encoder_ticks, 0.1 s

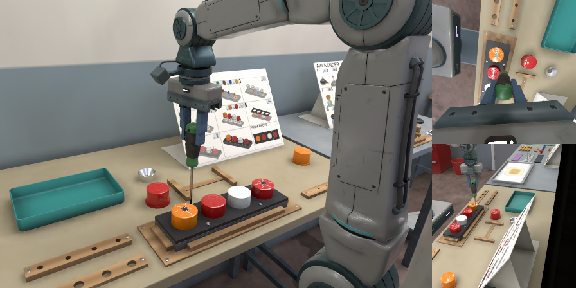R joints -9 1 -4 105 -1 74 -101, 448 33 1078, 0 -1 -100, 96 28 0, 31. Torso joints 431. Base. Camera -117 388 1351, 74 -55 -40, -57 -82 6
1949,2055,2007,3245,2040,2891,896,31,431,0,0,2048

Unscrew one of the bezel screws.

1948,2052,2007,3249,2041,2889,1233,0,431,0,0,2048
